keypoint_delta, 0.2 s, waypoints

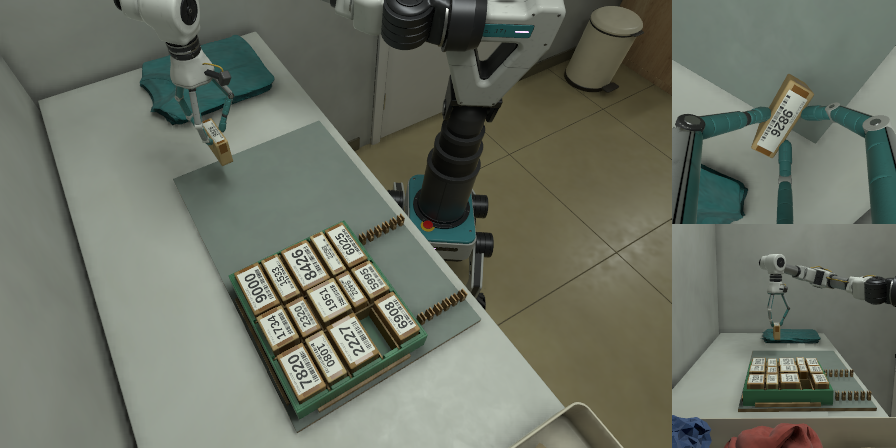R -288 714 758, 0 100 0, -84 0 -54, 37, tips 0 -22 201, 22 14 200, -22 15 200. Base. Camera 875, -1 82 57, 100 1 0

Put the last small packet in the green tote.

R508489490488500492513500509t500521493i487484495m514483494 B500500500
